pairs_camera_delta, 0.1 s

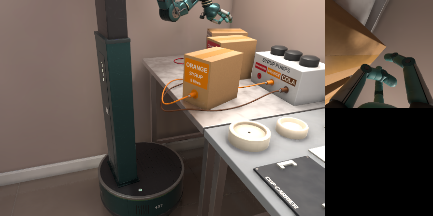R 373 -494 1483, 82 44 37, 53 -82 -19, 35, tips 0 29 106, 21 12 153, -21 12 152. Base. Camera 1290, 0 -89 -45

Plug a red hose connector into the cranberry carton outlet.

position x=-16 y=-15 z=+53 rotation rx=-0.4 ry=-1.2 rz=+2.4 grip=-1 thumb thumb_x=+0 thumb_y=+1 thumb_z=+0 index index_x=+0 index_y=+0 index_z=+0 middle middle_x=+0 middle_y=+0 middle_z=+0 | base forward=+0 left=+0 turn_left=+0.0
